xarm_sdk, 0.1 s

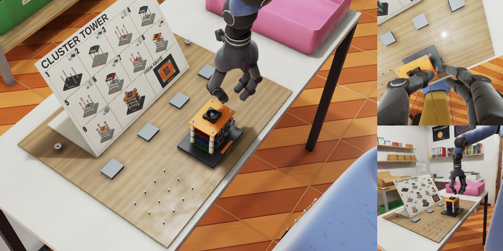R 553 -114 155, -1 -1 -100, -15 -99 1, 26, tips 0 -25 176, 15 23 178, -15 23 178. Camera -79 463 1088, 51 -35 -78, -57 -82 0
arm.set_servo_cartesian([552.9, -113.7, 154.6, 179.6, 0.4, -8.8])
arm.set_gripper_position(143)
arm.move_thumb(0.0, -24.7, 176.4)
arm.move_index(15.2, 23.5, 178.2)
arm.move_middle(-15.2, 23.3, 178.2)

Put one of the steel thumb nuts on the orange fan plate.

arm.set_servo_cartesian([561.7, -129.9, 140.4, 179.7, 0.5, -31.8])
arm.set_gripper_position(141)
arm.move_thumb(0.0, -25.4, 176.8)
arm.move_index(15.2, 22.8, 178.3)
arm.move_middle(-15.2, 22.6, 178.1)
